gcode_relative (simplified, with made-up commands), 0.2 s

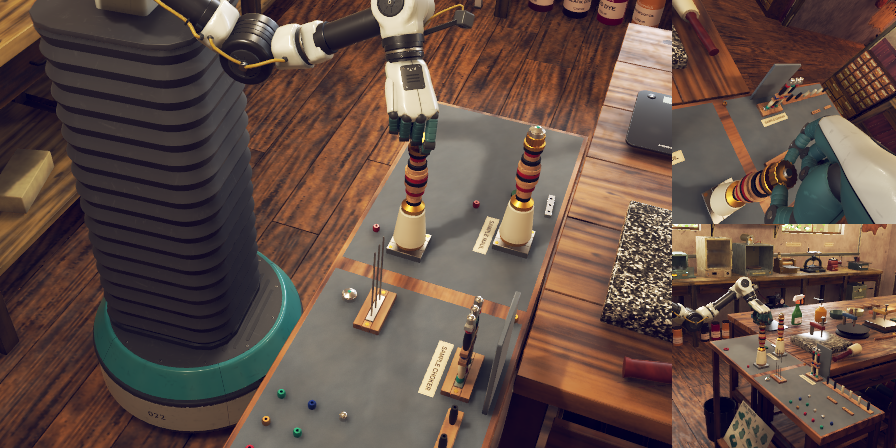R 598 -265 1089, 1 1 -100, 47 -88 0, 13, tips 17 27 107, 17 66 108, 7 44 64, -10 41 57, -21 40 52. Base. Camera 778 -1330 1895, -21 71 -67, 96 29 1

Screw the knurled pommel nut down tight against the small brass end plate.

G91 G1 X0.3 Y0.2 Z-0.3 A-0.1 B-0.1 C-15.0 S14.3
M100 (thumb) -0.3 -5.5 1.6
M100 (index) -0.3 6.6 2.0
M100 (middle) 0.0 0.5 1.2
M100 (ring) 0.1 -0.1 1.3
M100 (little) 0.3 -1.0 1.0
